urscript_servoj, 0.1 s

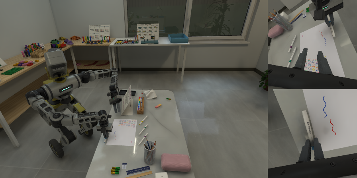R joints 76 1 -88 59 77 -84 -64, 505 28 30, 0 1 -100, 84 54 0, 10. L joints 61 77 -73 126 62 -36 -29, 460 210 143, 62 -46 -63, -77 -22 -60, 28. Torso joints 38. Base. Camera 1241 -480 919, -57 66 -49, 77 63 -4
servoj([1.3299, 0.0157, -1.5371, 1.0300, 1.3526, -1.4676, -1.1188]) # right
rq_move(232) # right
servoj([1.0662, 1.3474, -1.2712, 2.2067, 1.0824, -0.6239, -0.5110]) # left
rq_move(190) # left
set_torso([0.038])
set_base([0.000, 0.000, 0.0000])

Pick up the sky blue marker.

servoj([1.3507, 0.0485, -1.5071, 1.0829, 1.3884, -1.4466, -0.9172]) # right
rq_move(254) # right
set_base([0.000, 0.000, -0.0002])
